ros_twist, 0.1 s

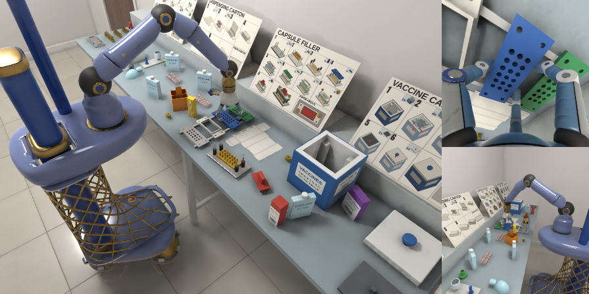R 559 -164 26, 1 -1 -100, 100 1 1, 68, tips 0 -48 146, 33 21 147, -33 21 147. Base. Camera -156 -1031 906, 44 57 -69, 79 -61 0

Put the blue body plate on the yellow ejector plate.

twist: {linear: {x: 0.000, y: 0.000, z: 0.000}, angular: {x: 0.00, y: 0.00, z: 0.00}}
gripper: {position: 0.054}
thumb: {thumb_x: 0.000, thumb_y: 0.000, thumb_z: 0.000}
index: {index_x: 0.000, index_y: 0.000, index_z: 0.000}
middle: {middle_x: 0.000, middle_y: 0.000, middle_z: 0.000}
cmd_vel: {linear: {x: 0.000, y: 0.000}, angular: {z: 0.00}}
